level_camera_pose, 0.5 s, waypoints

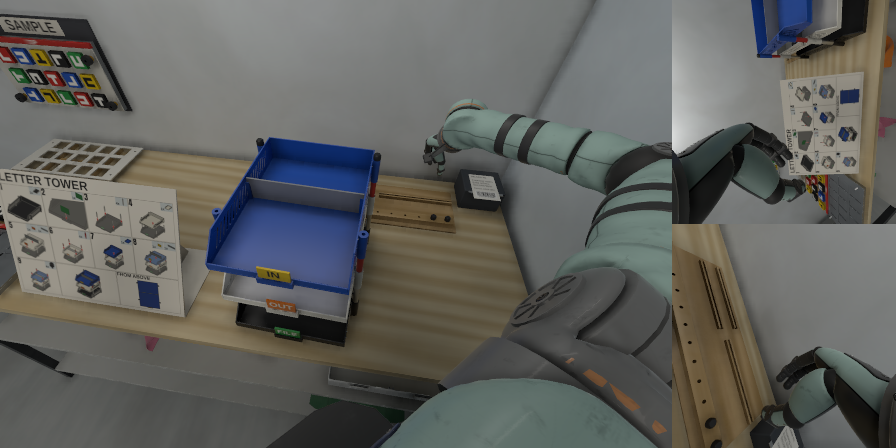R 263 464 635, 24 97 6, -21 -1 98, 33, tips 13 16 105, 18 62 105, 3 62 105. L -485 275 195, -68 71 21, -39 -10 -91, 28, tips 13 -19 105, 18 -59 106, 3 -59 105. Base. Head -34 46. Camera 671, 1 73 68, 100 -2 0
R566616409524597506479499598033t500500500i500500500m500500500 L379569299432571521461490409028t500500500i500500500m500500500 B500500500 E500500

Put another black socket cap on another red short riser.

R585650404526597502490500599034 Li500500499
